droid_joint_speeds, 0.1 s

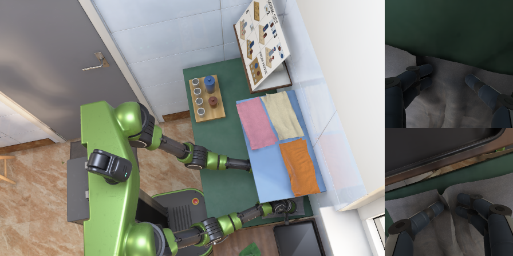R joints -15 25 56 -24 -47 -142, 653 -103 16, -1 0 -100, -98 21 1, 18, tips 0 -16 144, 12 21 146, -12 17 146. L joints -15 24 57 -17 -44 -152, 655 91 20, 0 0 -100, 100 7 0, 51, tips 0 35 145, 12 -34 147, -12 -34 147. Torso joints 678. Base. Camera 366 -329 1825, -6 40 -91, 98 -16 -13

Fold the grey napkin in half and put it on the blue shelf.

[0.00, 0.00, 0.00, 0.00, 0.00, 0.00, 0.84, 0.000, 0.000, 0.000, 0.000, 0.000, 0.000, 0.000, 0.000, 0.000, 0.01, 0.08, -0.18, -0.02, 0.10, 0.03, 0.59, 0.000, 0.000, 0.000, 0.000, 0.000, 0.000, 0.000, 0.000, 0.000, 0.000, 0.000, 0.000, 0.00]
